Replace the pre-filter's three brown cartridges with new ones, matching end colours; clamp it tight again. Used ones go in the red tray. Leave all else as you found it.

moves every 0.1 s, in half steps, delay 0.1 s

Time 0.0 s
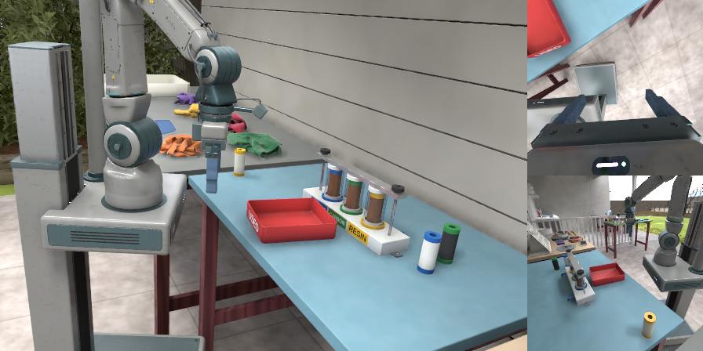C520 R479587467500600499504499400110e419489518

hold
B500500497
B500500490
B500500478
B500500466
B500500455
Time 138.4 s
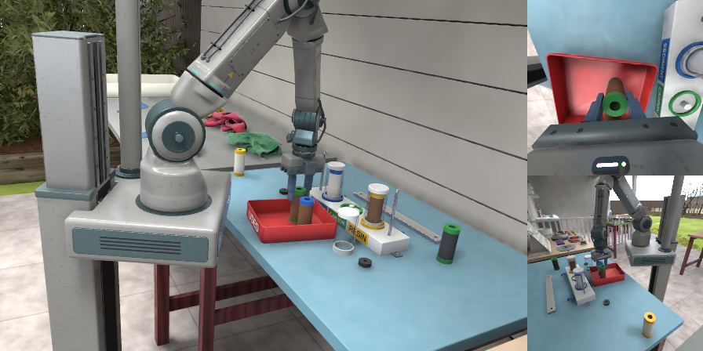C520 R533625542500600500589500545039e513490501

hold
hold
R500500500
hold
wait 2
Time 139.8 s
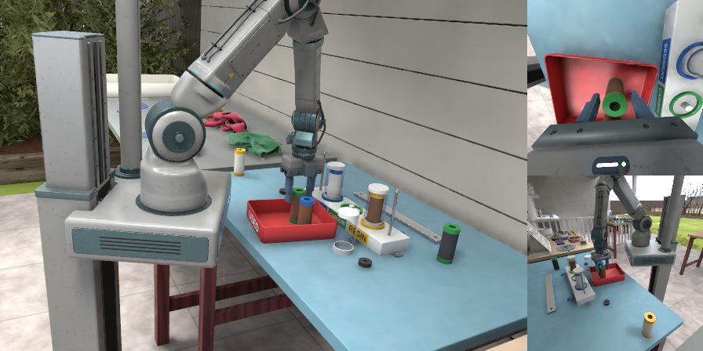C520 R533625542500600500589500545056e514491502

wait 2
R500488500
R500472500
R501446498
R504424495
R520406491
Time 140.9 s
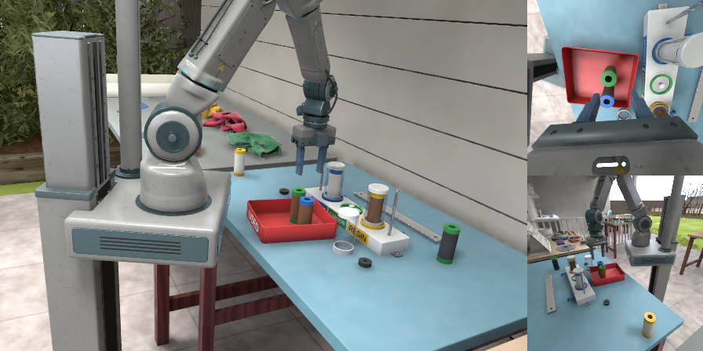C520 R540601539500600500589500545056e503481488

R602464456
R603476454
R604484453
R605492451
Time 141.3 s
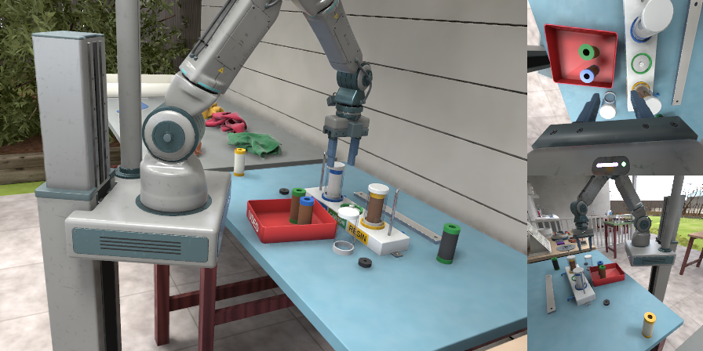C520 R562593529499600500589500545056e509484481

R607496452
R606498454
R606500454
R607504452
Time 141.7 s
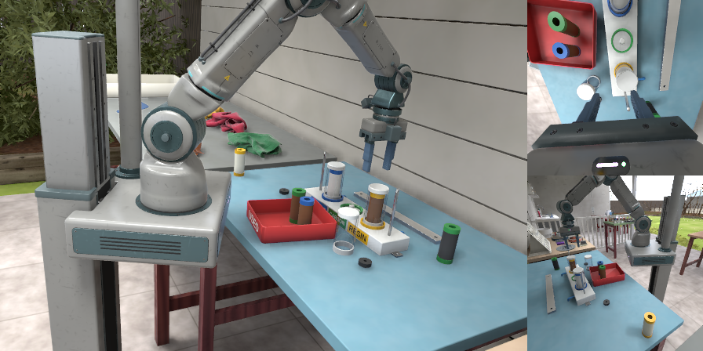C520 R584592519499600500590501545056e520493477

R607508452501500498500
R606512454
R604518453
R603528454
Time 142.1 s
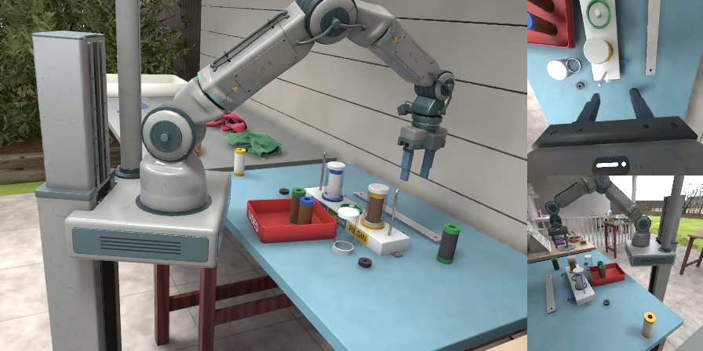C520 R603593510500600500590500545056e529502475

R598538458
R579550465
R558560475
R531554486
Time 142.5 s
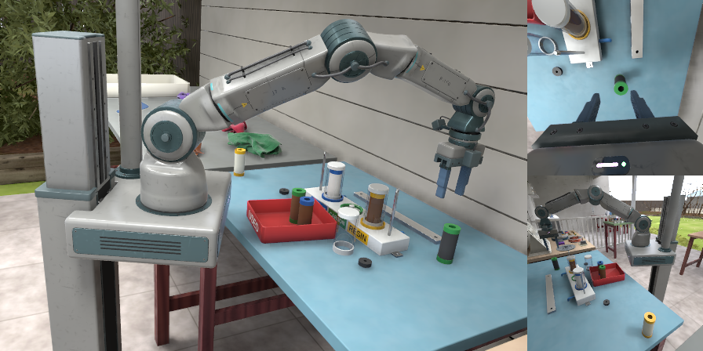C520 R622600502499600500590500544056e541519475

R514540496
R503518500
hold
hold
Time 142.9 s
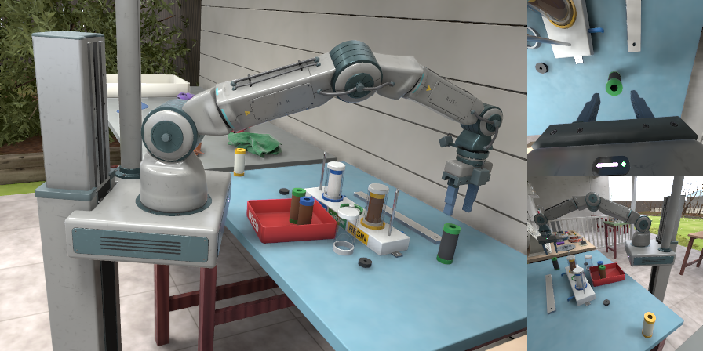C520 R626609500500600500590500545056e545527476

hold
R497510500
R494524501
R494544501
R497554500
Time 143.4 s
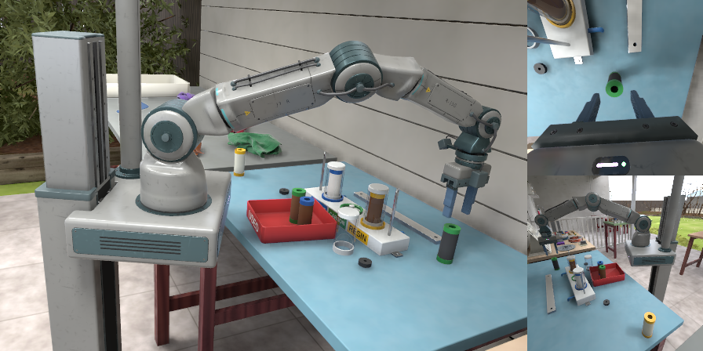C520 R626611500500600500590500545056e545527475

R499558502
R499554502
R500542500
R498528499
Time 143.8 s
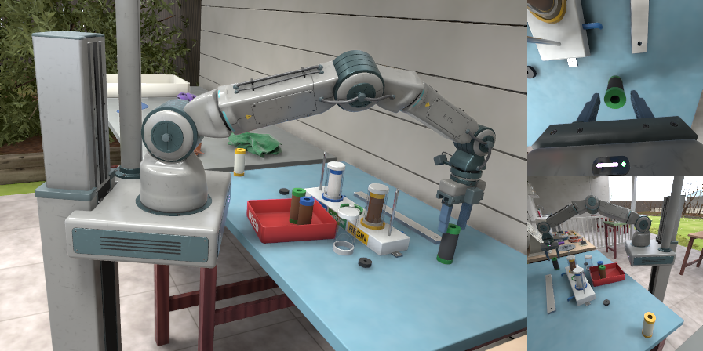C520 R625623500500600500590500545056e547533476

R500514500
hold
hold
R500500500500500500475
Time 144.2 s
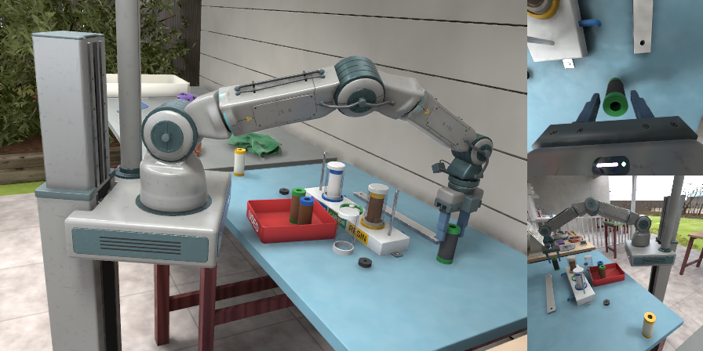C520 R625626500500600500590500545056e547534476

hold
hold
hold
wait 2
R500486500500500500490
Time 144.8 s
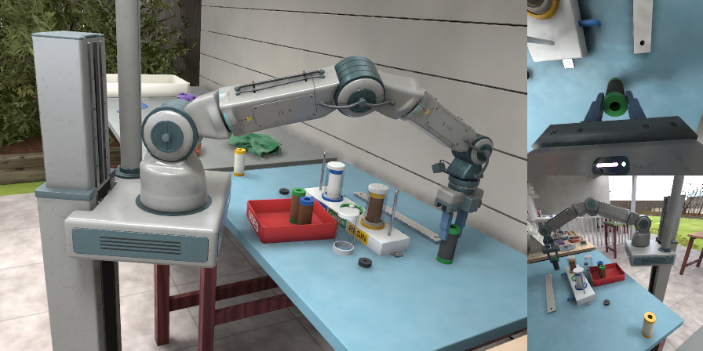C520 R625626500500600500590500545038e547534476

R500470500
R497442500
R493420505
R487400513
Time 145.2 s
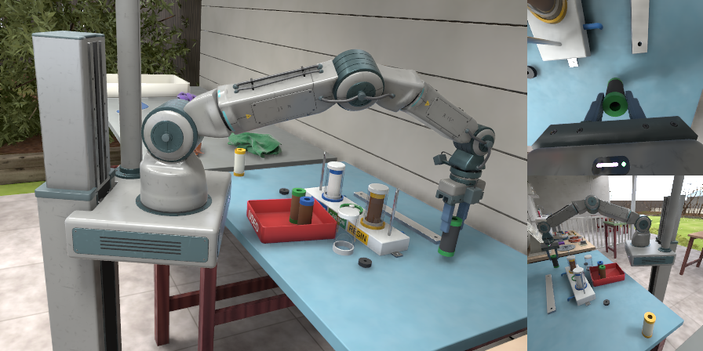C520 R625618500500600500590500545038e546531475

R478394521
R465396531
R453404539
R443416552
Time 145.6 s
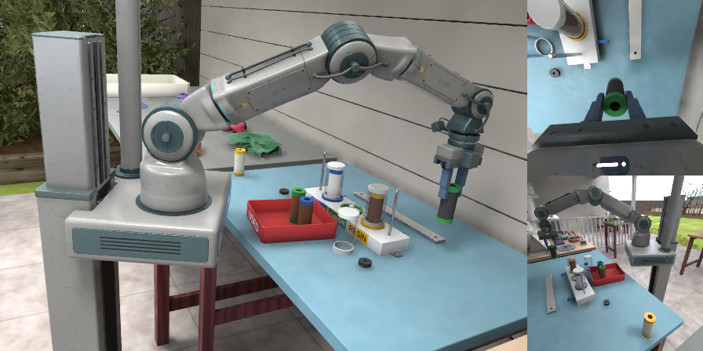C520 R620598505500600500590500545038e540518476

R436428559
R428444565
R422456569
R419468573
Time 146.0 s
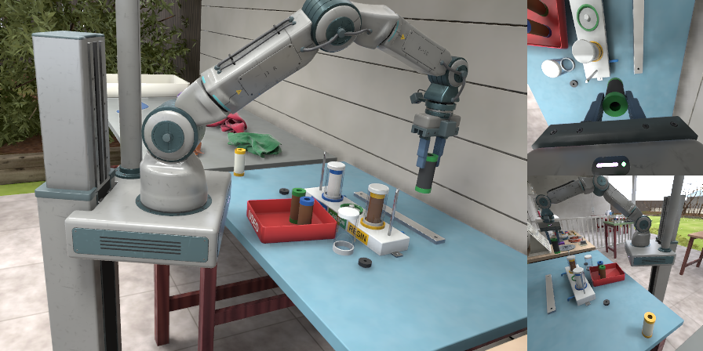C520 R604583519500600500590500544038e529501480

R416476576
R415486575e461464520
R416494576
R419512573
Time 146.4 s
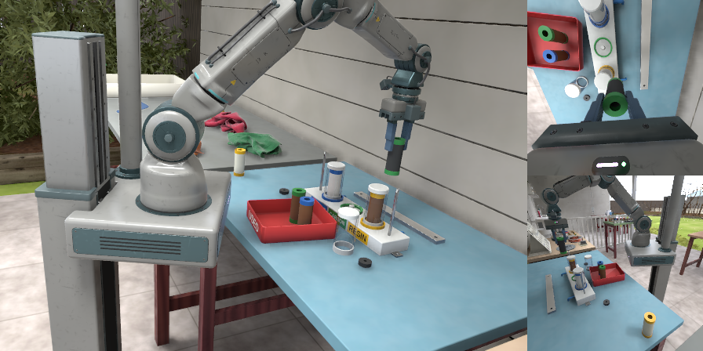C520 R589580533500600500590500545038e522494484

R424532570
R438564555
R456586539
R474596523
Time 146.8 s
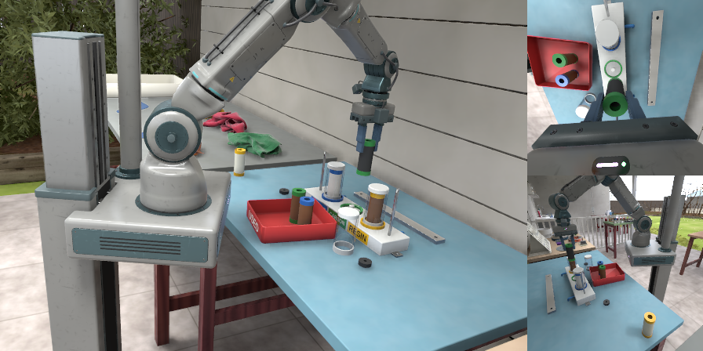C520 R575589546500600500590500545038e518492490

R486590512
R495568503
R500544500
R501520498
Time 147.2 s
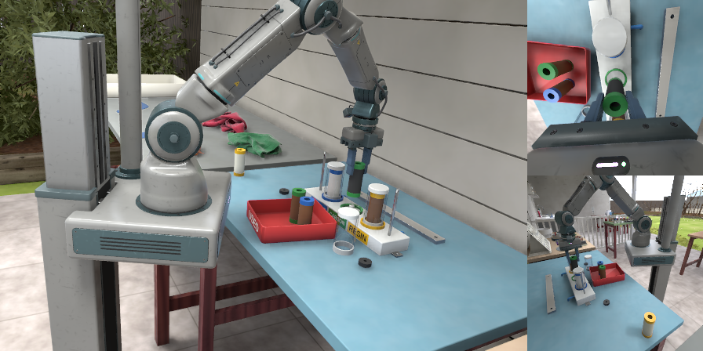C520 R573605548500600500589500545038e523497494

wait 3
R500498500
hold
hold
R500498500
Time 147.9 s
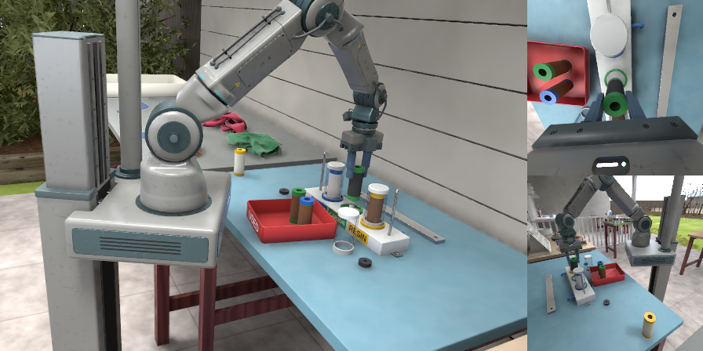C520 R573607548500600501589500545038e524498494

hold
R500498500
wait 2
R500508500
R499518502
R499526502
R499526502
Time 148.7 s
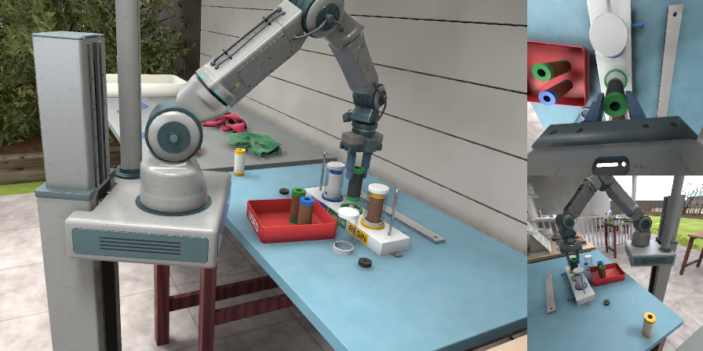C520 R573608548500600501589500545038e524499494

R500524500
R500522500
R500520500
R500522500
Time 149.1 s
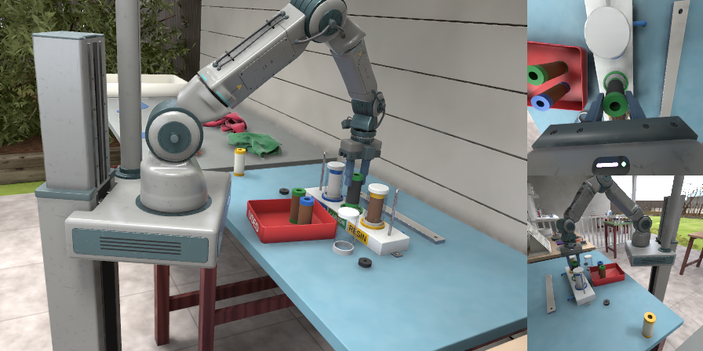C520 R573613548500600501590500545038e526501496

R500524500
R500524500
R498522499
R497526500
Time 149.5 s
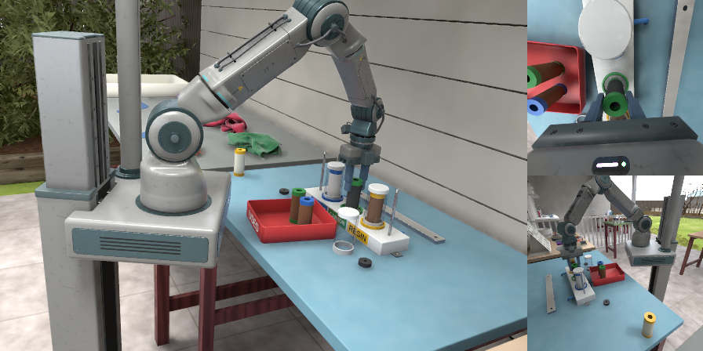C520 R573617548500600501589499545038e528503497

hold
hold
R498514499
R498504499499502502517
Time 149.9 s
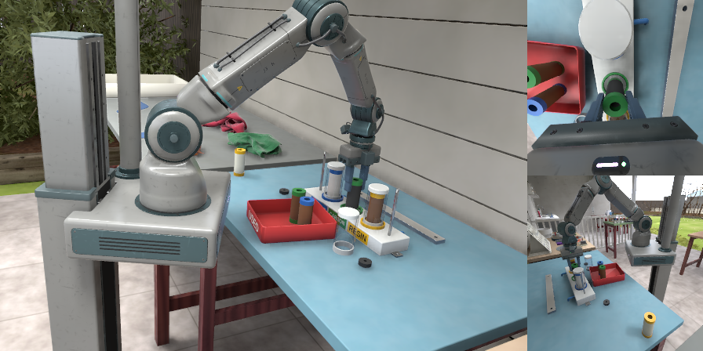C520 R573617548501600501589499545038e528503497

R498500499
hold
R500496500
hold
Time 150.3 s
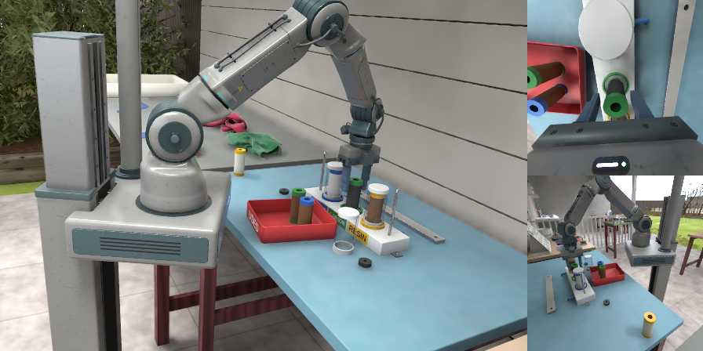C520 R573617548500600500590500544055e528503497

hold
hold
R500488500
R500474500
R500452500
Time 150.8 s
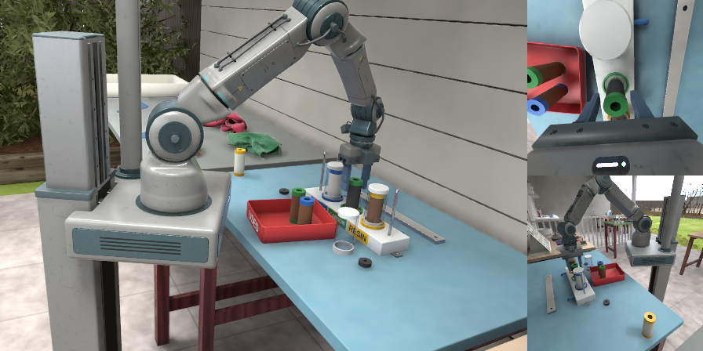C520 R573615548500600500590500544055e527503497

R499438494
R493436477
R486444453500500500517
R480460425
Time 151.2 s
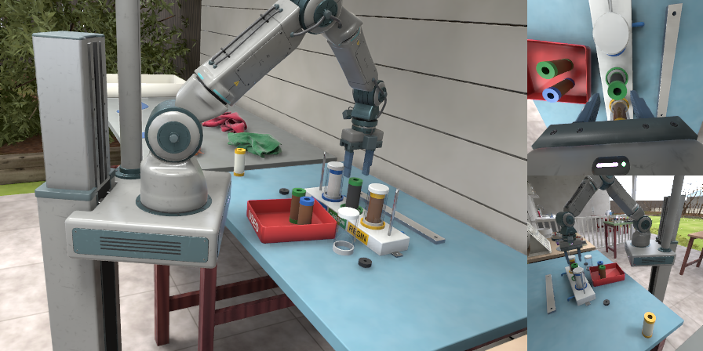C520 R572604545500600500590500544060e523497493

R475474406
R474488395
R472496394
R471502395
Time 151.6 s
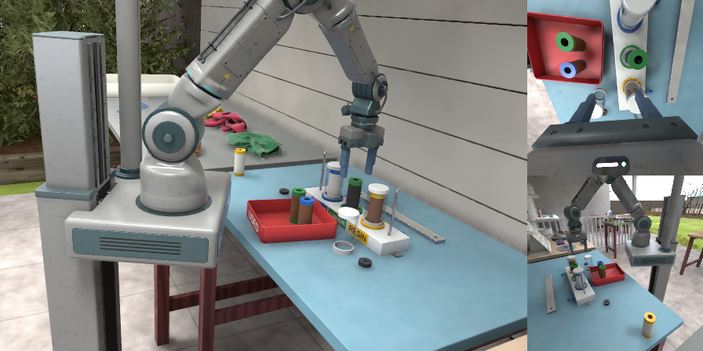C520 R567599527500600500590499544072e514488483

R471508398
R476514414
R483520435
R490524464
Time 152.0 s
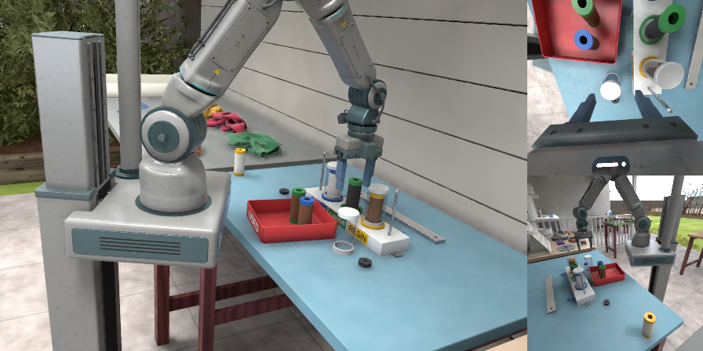C520 R562601508500600500590499544072e507483474

R497522485
R500516497
hold
hold
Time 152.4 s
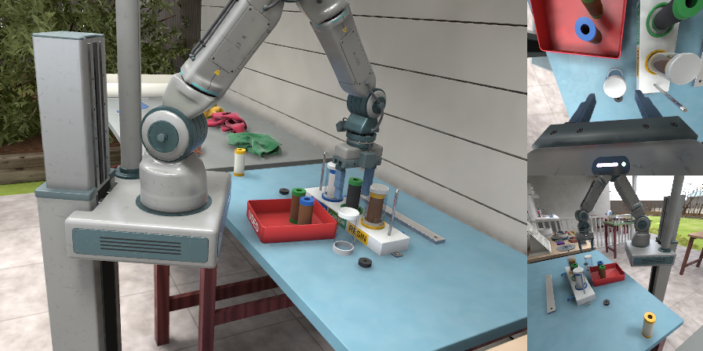C520 R561605505500600500590500544072e508484472

hold
R502510501
R500524503
R499546502
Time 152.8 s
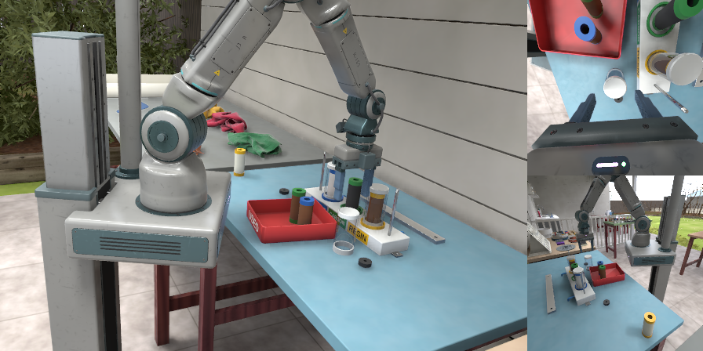C520 R561606505500600500590500544072e508484472

R499558502
R500562500
R500556500
R500544500
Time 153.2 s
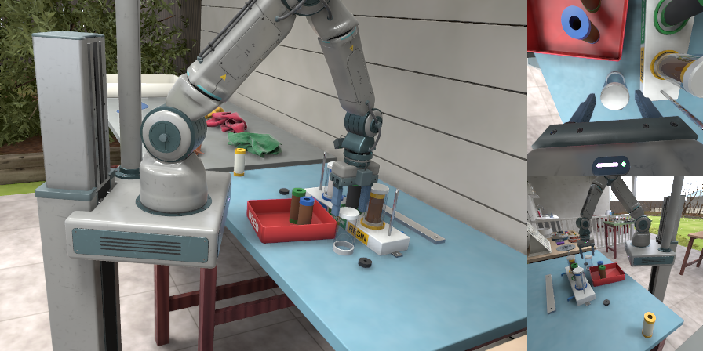C520 R561617505500600500590500544072e515489474

R500530500
R500516500
hold
hold
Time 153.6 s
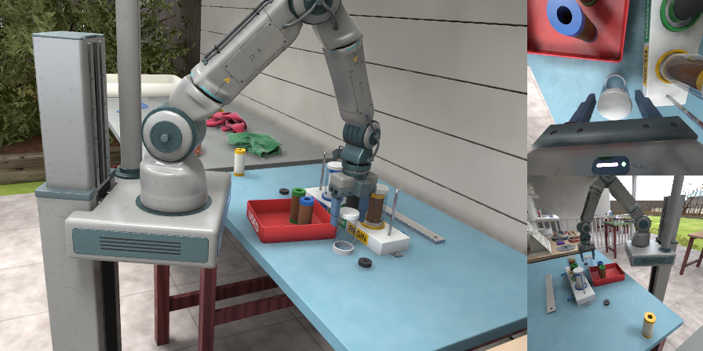C520 R561623505500600500590500544072e520492475

R500500500500500500478
hold
hold
R500498500500500500495
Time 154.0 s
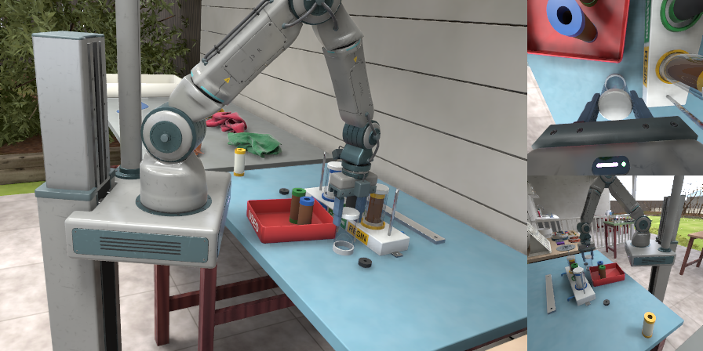C520 R561623505500600500590500544053e520493475

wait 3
R500488500
R500472500
R500444500
R502422504
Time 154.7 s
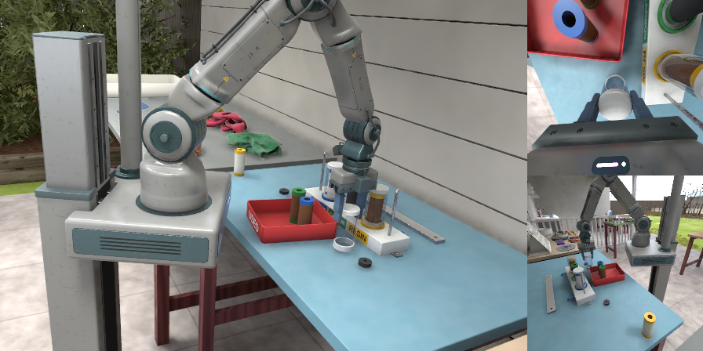C520 R561619505500600500590500544053e518491475

R504402511
R505394519
R508392532
R512398546
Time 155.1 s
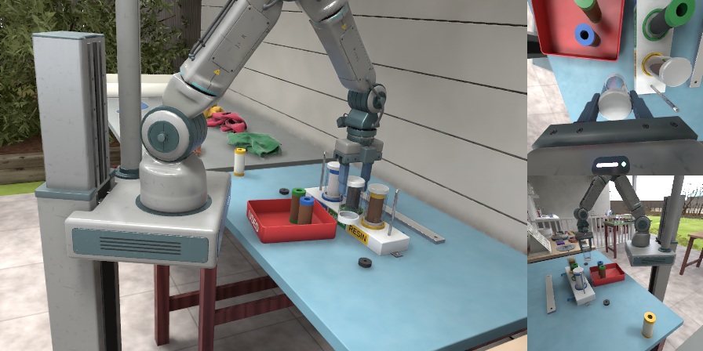C520 R562600508500600500590500544053e507483473

R518410561
R523422574
R525440591
R526458600
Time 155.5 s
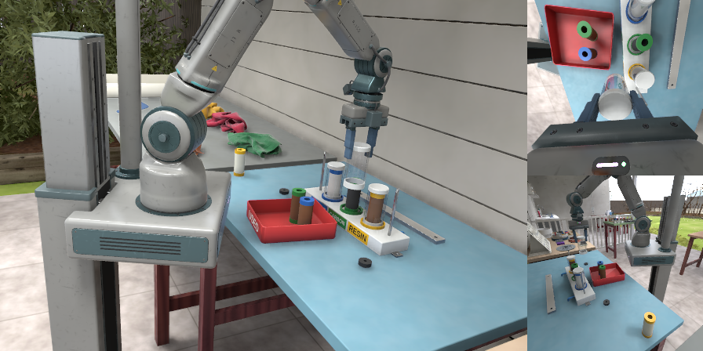C520 R566580523500600500590500544053e503480478

R529480605
R530498603
R526520587
R517536565
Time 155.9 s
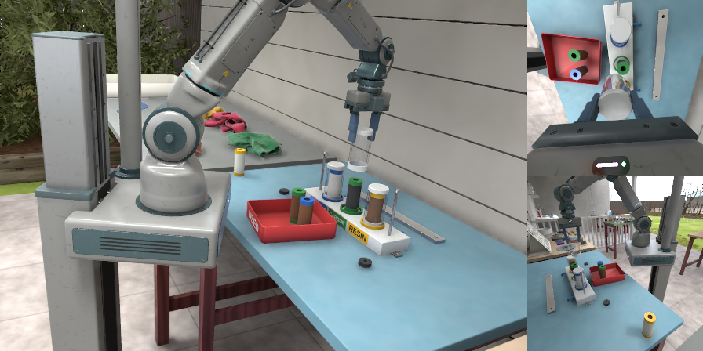C520 R571578541500600500590500544053e510485485

R508540535
R502532514
R500518500
hold
